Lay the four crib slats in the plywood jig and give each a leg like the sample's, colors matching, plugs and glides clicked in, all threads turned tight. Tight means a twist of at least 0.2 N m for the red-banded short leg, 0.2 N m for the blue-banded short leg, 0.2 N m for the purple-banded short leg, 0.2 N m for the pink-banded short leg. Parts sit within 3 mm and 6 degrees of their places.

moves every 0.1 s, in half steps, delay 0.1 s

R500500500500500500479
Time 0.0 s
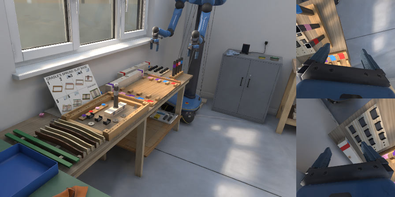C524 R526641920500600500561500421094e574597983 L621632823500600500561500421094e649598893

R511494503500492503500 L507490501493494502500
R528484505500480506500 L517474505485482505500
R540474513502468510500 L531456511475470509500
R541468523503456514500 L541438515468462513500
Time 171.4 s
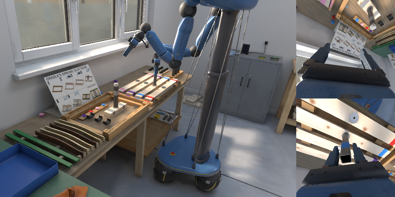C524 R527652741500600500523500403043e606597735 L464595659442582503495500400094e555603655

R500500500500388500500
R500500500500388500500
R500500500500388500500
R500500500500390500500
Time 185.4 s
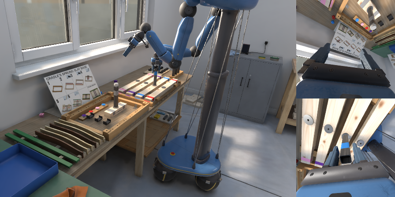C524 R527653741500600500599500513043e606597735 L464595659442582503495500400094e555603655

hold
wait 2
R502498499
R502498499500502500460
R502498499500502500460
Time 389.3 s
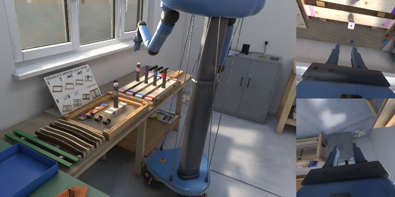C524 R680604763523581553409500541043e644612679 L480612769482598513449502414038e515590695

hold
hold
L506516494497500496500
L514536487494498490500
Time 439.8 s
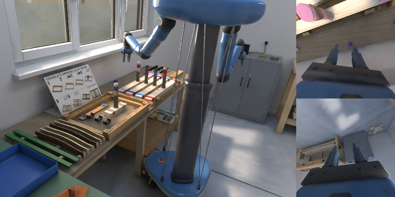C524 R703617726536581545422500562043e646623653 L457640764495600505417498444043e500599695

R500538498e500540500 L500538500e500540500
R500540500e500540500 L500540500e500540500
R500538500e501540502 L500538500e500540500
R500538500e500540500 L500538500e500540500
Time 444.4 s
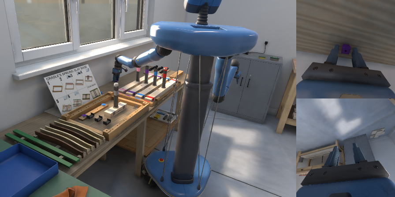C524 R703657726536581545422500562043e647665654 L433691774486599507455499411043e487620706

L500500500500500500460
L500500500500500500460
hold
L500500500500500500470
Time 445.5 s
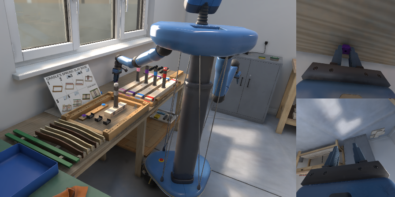C524 R703657726536581545422500562043e647665654 L433692774486599507455499411025e487620706

L502486499
L512480493
L523476483500502498500
L536476474502504499500
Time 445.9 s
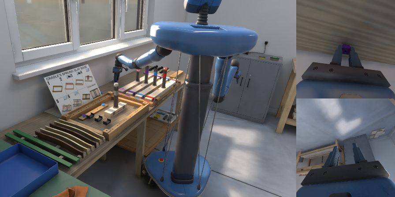C524 R703657726536581545422500562043e647665654 L435688773486599507455500411025e488623704

L543478470502506499500
L553482464500506498500
R500500500 L558482459500506498500
L561484454503508497500
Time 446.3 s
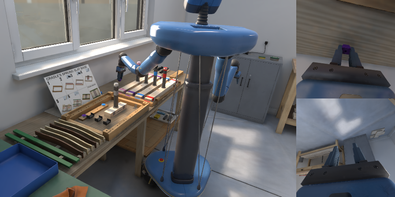C524 R703657726536581545422500562043e647665654 L445684766487599509451502413025e495637696

L562484452503508497500
L549488461501506496500
L534492474500504498500
L518498486
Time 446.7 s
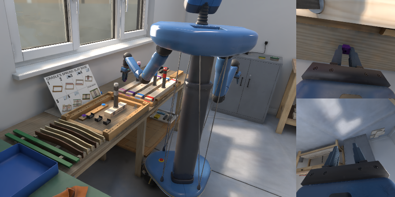C524 R703657726536581546422500562043e647665654 L456680757489599512447504416025e503648687

L505500495500502500500
hold
hold
R500498498 L500498500
R500490500e500492500 L500490500e500490502
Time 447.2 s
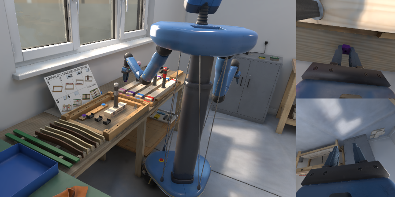C524 R703657726536581545422500562043e647665654 L458680756490599512446505416025e505650685

R500478500e500480500 L500478500e500478500
R500468500e498468500 L500468500e500468500
R500460498e500462500 L500462500e500460500
R500452500e503458503 L500452500e498458501
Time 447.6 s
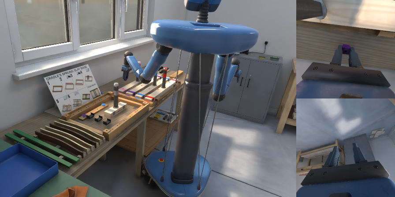C524 R703653726536581545422500562043e647661654 L458677756490599512446504416025e504645685

R500448500e506458508 L500448500e497456503
R500454500e503460503 L500454500e498458501
R500460500e500460500 L500460500e500460500
R500462500e498460500 L500460500e500460500
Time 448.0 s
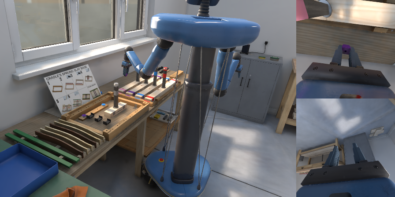C524 R703643726536581546422500562043e648652655 L458666756490599512446505416025e504636686

R500460500e500460500 L500458498e500460500
R500460498e499460498 L500460498e500460500
R500460498e499460498 L500460500e500458500
R500458500e500460500 L500458500e500458500
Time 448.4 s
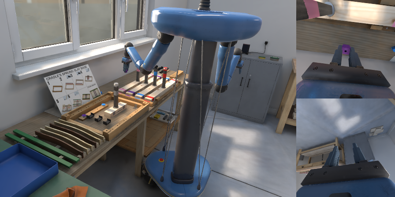C524 R703633726536581545422500562043e648643655 L458656756490599512446505416025e504627686

R500460500e498460500 L500460500e500460500
R500460500e498460500 L500462500e500460500
R500460500e498460500 L500460500e500460500
R500460500e498460500 L500458500e500460500
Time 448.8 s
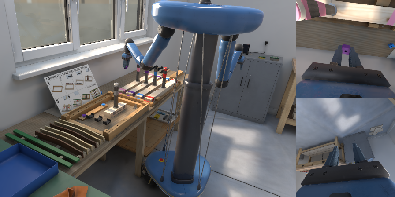C524 R703624726536581545422500562043e648634655 L458647756490599512446505416025e504618686

R500460500e500460500 L500458500e500460500
R500458500e500460500 L500458500e500460500
R500460500e498460500 L500460500e500460500
R500460498e498460500 L500460498e500460500
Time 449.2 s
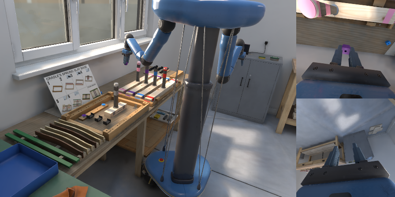C524 R703615726536581545422500562043e648624655 L458638756490599512446505416025e504609686

R500460498e498460500 L500460498e500460500
R500464500e497460495 L500464500e500460498
R500476500e492464490 L500474500e501464496
R500486500e494478492 L500486500e500478498
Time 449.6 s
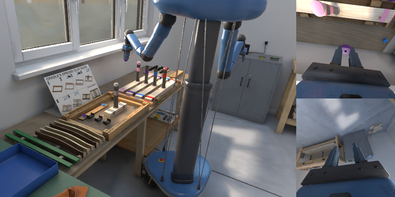C524 R703606726536581545422500562043e647615655 L458629756490599512446505416025e504600686

hold
hold
hold
R500498500
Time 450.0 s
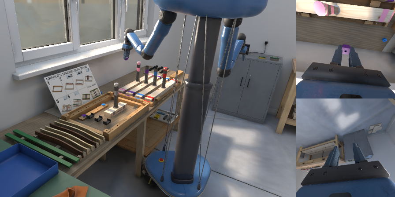C524 R703605726536581545422500562043e647613654 L458628756490599512446505416025e505597685

hold
L507498496
L525500492500498500500
L549500488
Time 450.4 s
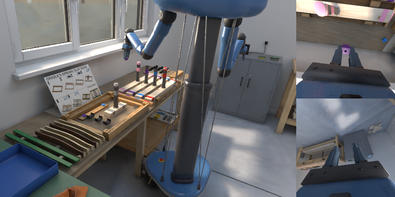C524 R703604726536581545422500562043e647613654 L459628755490599512446505416025e505597685

L577500483500496502500
L599504478500494502500
L605508478500494502500
L603510483500494502500
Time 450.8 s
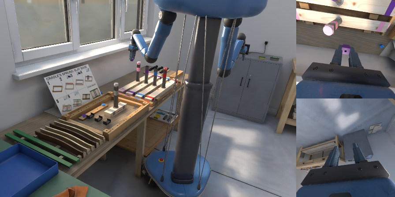C524 R703604726536581545422500562043e647613654 L474629752488599512448504414025e514603679

L599512494500494502500
L592514503498494500500
L583514507494494499500
L566514507494496499500
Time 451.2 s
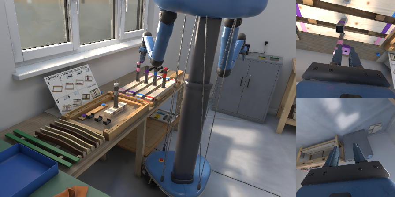C524 R703604726536581545422500562043e647613654 L496631750486598511452503412025e524607674

L544514505496498499500
L523512500
L509506498
hold
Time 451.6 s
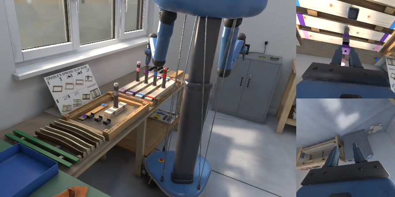C524 R703605726536581545422500562043e647613654 L507634751486599507454500411025e527607674

hold
hold
hold
hold
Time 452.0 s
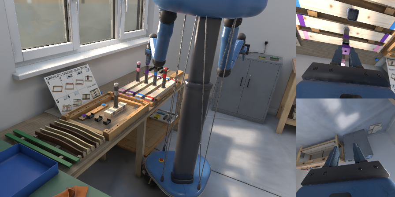C524 R703604726536581545422500562043e647613654 L507635751486599507454500411025e527607674

hold
L498508501
L497516503
L497518503500498500500
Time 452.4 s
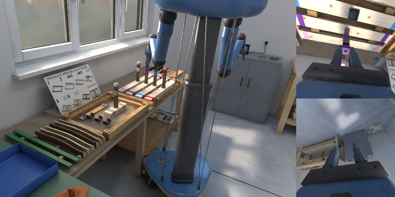C524 R703604726536581546422500562043e647613654 L507636751486599507454500411025e527607674

L500518502
L500520500
L501522498
L499524502
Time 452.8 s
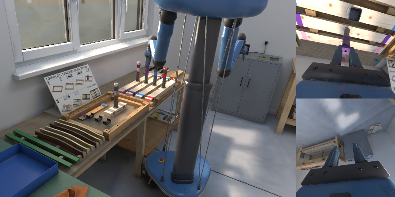C524 R703604726536581546422500562043e647613654 L507639751486599507455500411025e527607673

L500522502
L499530502
L499538502
hold
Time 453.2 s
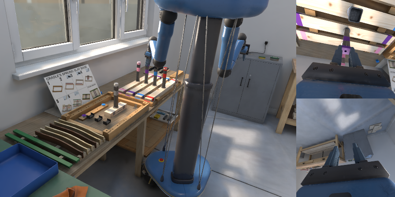C524 R703604725536581546422500562043e647613654 L507641751485599508455500411025e527608672

hold
hold
L498526501
L498516501
L500506502
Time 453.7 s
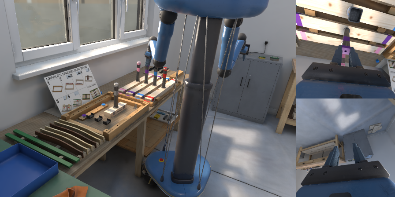C524 R703604725536581546422500562043e647613654 L507641751485599508455500411025e527608673

L500496502
hold
hold
hold
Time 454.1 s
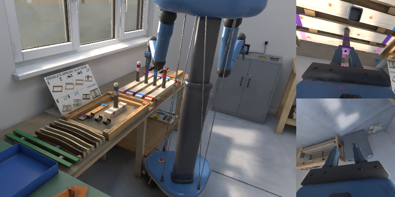C524 R703604726536581545422500562043e647613654 L507641751486599507455500411025e527608673

hold
hold
L500494500
L500494500500500500514
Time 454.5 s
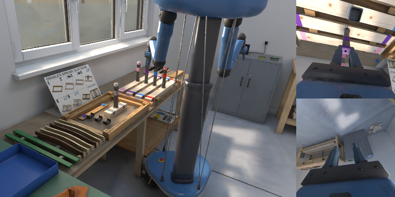C524 R703604726536581545422500562043e647613654 L507641751486599507455500411025e527608673

hold
hold
hold
hold
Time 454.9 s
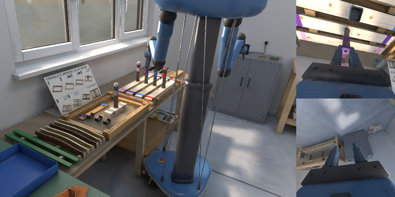C524 R703604726536581545422500562043e647613654 L507641752486599507455500411025e527608673

hold
hold
hold
L500488500
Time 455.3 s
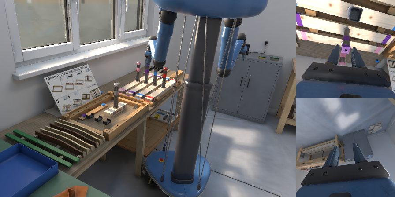C524 R703604726536581546422500562043e647613654 L507640752486599507455500411039e527608673

L498476500500502500510
L484472500502504500500
L465478499504504499500
L447490490502508499500
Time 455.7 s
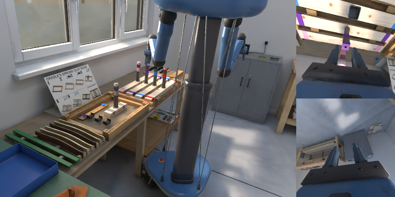C524 R703604726536581545422500562043e647613654 L505636752486599508454500411047e527607674

L436504477499512498500
L428526465497518497500
L426544458495520497500
L434550458495518497500
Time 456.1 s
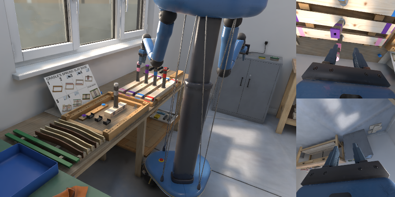C524 R703604726536581545422500562043e647613654 L492637747489599509446501416049e522608671

L446546470496516499500
L460536479496512499500
L474524487496508499500
L489510495
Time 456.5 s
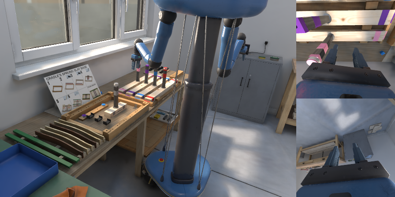C524 R703604726536581546422500562043e647613654 L479647740492599507436500423049e519609667

L499502498
hold
hold
L500498500
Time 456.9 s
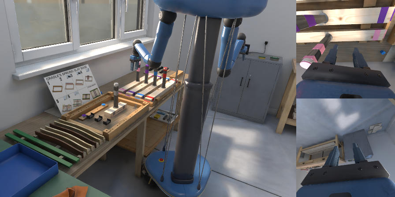C524 R703604726536581545422500562043e647613654 L478648739492600506435499424049e519609667

hold
hold
L500498500
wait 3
B498501503
B492505513
